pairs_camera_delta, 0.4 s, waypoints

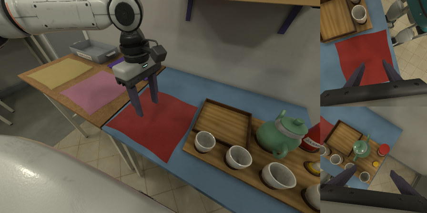R 441 93 223, 3 48 88, 99 8 -8, 128. L -44 -2 419, 8 72 69, -62 58 -53, 67. Base. Camera 1186, 0 -68 -74

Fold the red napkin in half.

R: position x=+0 y=+0 z=+0 rotation rx=+0.1 ry=+0.2 rz=+0.2 | L: position x=+0 y=+0 z=+0 rotation rx=+0.0 ry=+0.3 rz=+0.5 | base forward=+0 left=+0 turn_left=+9.1
